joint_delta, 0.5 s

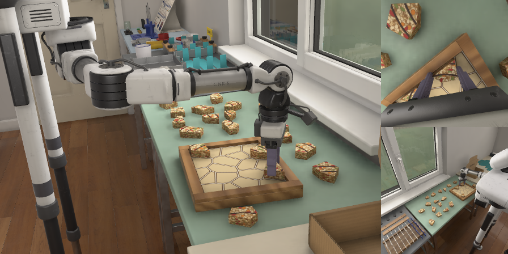R joints 81 91 -94 87 91 -87 -145, 688 -349 49, -1 0 -100, -49 -87 1, 56. Torso joints 571. Base. Camera 320 -1262 542, 17 92 -37, 98 -21 -7

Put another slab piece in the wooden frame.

R500503493499503507499506 T502
